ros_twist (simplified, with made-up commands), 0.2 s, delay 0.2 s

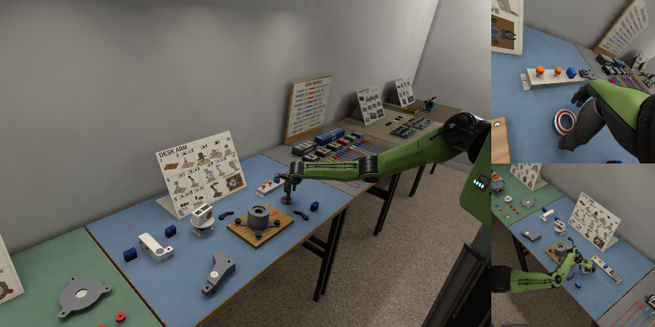R 420 -621 39, -1 0 -100, -21 -98 0, 75, tips 15 2 125, 23 93 126, 6 92 125, -10 40 66. Base. Camera 820 540 826, -14 -88 -46, -99 13 6

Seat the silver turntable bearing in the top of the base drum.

twist: {linear: {x: 0.000, y: -0.001, z: -0.006}, angular: {x: 0.01, y: 0.01, z: 0.06}}
gripper: {position: 0.076}
thumb: {thumb_x: 0.000, thumb_y: 0.000, thumb_z: 0.000}
index: {index_x: 0.000, index_y: 0.000, index_z: 0.000}
middle: {middle_x: 0.000, middle_y: 0.000, middle_z: 0.000}
ring: {ring_x: 0.000, ring_y: 0.000, ring_z: 0.000}
cmd_vel: {linear: {x: 0.000, y: 0.000}, angular: {z: 0.00}}
